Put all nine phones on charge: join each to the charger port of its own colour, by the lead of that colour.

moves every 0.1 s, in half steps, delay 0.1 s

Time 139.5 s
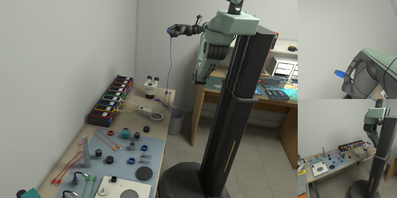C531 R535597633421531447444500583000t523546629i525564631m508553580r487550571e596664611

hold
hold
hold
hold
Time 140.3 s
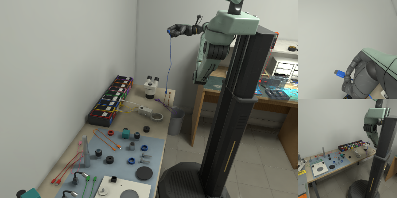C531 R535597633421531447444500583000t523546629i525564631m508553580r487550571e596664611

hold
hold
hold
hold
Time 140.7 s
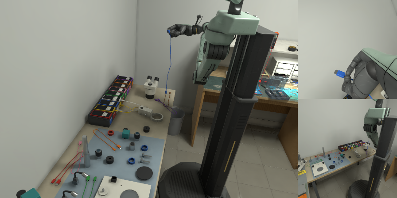C531 R535597633421531447444500583000t523546629i525564631m508553580r487550571e596664611

hold
hold
hold
hold
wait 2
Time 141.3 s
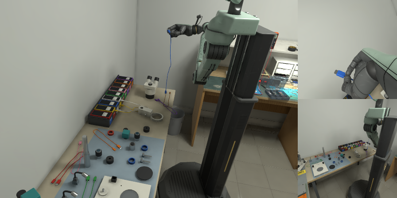C531 R535597633421531447444500583000t523546629i525564631m508553580r487550571e596664611

hold
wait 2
R496500499
R492498498500498498500
R484498496502496498500
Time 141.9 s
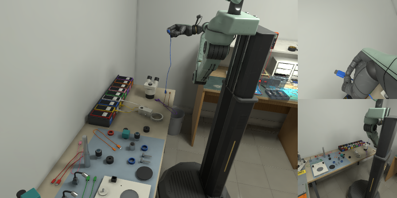C531 R534597633422531446443500582000t523546629i525564631m508553580r487550571e596664611

R478500497502494498500
R468500495503492497500
R459500493505490497500
R447500490505488495500
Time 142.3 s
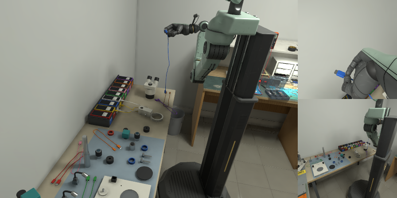C531 R528597632426534442438499579000t523546629i525564631m508553580r487550571e590662613

R437498488506486493500
R427498486508482494500t500503498
R417500485508480494500
R405498485510478492500
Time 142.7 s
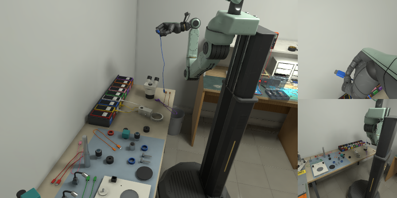C531 R512597628436541435428499569000t523546628i525564631m508553580r487550571e577658616

R397498483512476492500i501497498r500500499
R390498479512474492500t501504498i501496497m500500499
R386498478514472491500m500500497r500501498
R386498478516472491500t501505498i501495497r500501498
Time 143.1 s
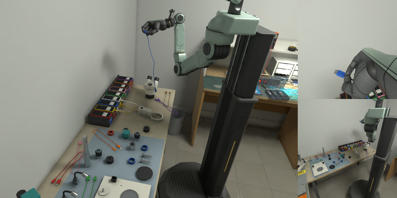C531 R489597624454551427415499552000t523546628i525564630m508553579r487551570e558650618

R386498480516474493500t501506497m500500497r500501498
R391498483516474493500
R397498485518472494500r500500499
R405498487519474496500i501494497
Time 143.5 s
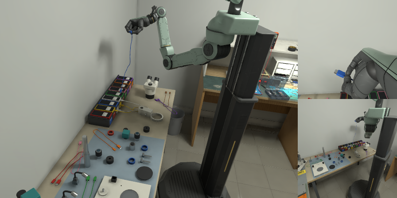C531 R466597620474562426405499531000t523546628i525564630m508553576r487551568e538637616

R412498490519476496500
R420498492517476496500
R430498492517478498500
R442498495517480498500
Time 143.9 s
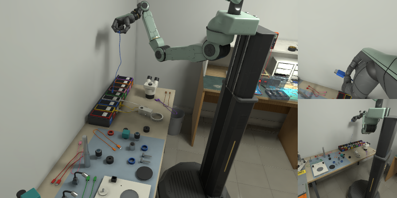C531 R448598618491571431401499512000t523546628i525564631m508553576r487551568e525622614

R451498499516484500500
R461498501515486499500
R469498501513488499500
R477498503510490500500
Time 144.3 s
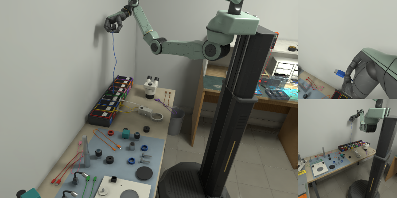C531 R439598618501578438400500499000t523546628i525564631m508553576r487551568e518609612

R481500502510492502500
R487500501508494502500
R492498500504496499500t500505498i501495497m500501500
R496498501504498501500t500503499i500497498
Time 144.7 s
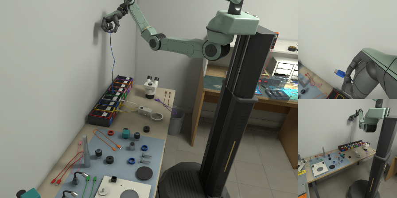C531 R436598618504581442400500493000t523546628i525564631m508554576r487551568e516604611

R498500502t500502499m500500502r500500501
Rm500499503r500499502
Rm500499503r500499503
Rm500499503
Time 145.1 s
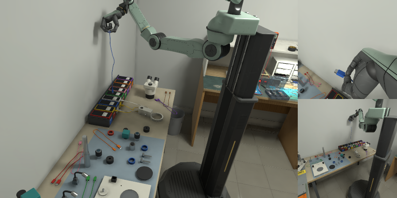C531 R436598618504582443400500493000t523546629i525564630m508553579r487550570e515604611

hold
hold
hold
hold
